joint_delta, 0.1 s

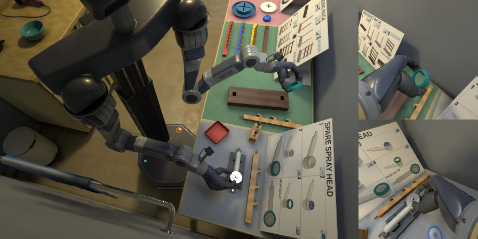R joints -26 -2 -2 96 -14 -37 79, 496 13 77, 35 68 -64, 89 -46 0, 13, tips 15 27 124, 15 66 126, 6 43 74, -10 40 66, -21 39 60. L joints -28 11 70 124 -4 -68 55, 437 447 232, 76 -6 -64, -8 -100 0, 52, tips 14 -12 124, 24 -79 125, 7 -80 126, -10 -43 56, -22 -42 51. Torso joints 695. Base. Camera 531 -224 1009, -37 26 -89, 69 72 -8

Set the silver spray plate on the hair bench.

R495514493471478511526501t500500500i500500500m500500500l501500499 L500500500500500500500485t502482497i498510499m500509498r500501500l501501500 B500500500
